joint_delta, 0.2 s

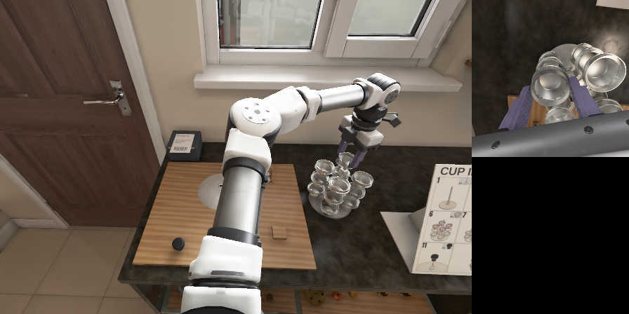R joints 17 103 99 66 75 87 6, 652 -489 164, 1 0 -100, -100 -3 -1, 53. Torso joints 643. Base. Head -15 43. Camera 250 -22 640, 71 -19 -68, -26 -97 0

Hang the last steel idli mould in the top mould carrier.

R500495503502504494498492 B500500500
